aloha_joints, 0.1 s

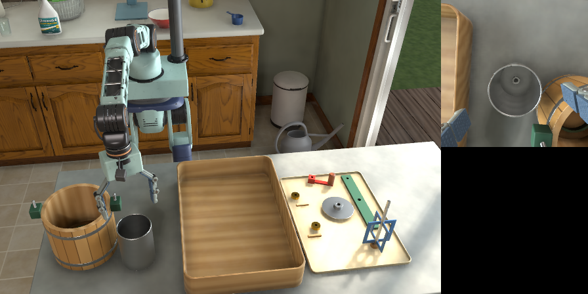R joints 7 63 8 39 -5 73 -22, 740 -37 215, 9 4 -100, 34 -94 0, 126. Torso joints 440. Base. Camera 1632 99 1092, -79 10 -61, 12 99 0
[0.115, 1.095, 0.140, 0.678, -0.087, 1.281, -0.387, 0.91, 0.440, 0.000, 0.000, 0.000]

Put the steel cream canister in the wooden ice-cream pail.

[0.116, 1.123, 0.136, 0.723, -0.087, 1.204, -0.382, 0.91, 0.440, 0.000, 0.000, 0.000]
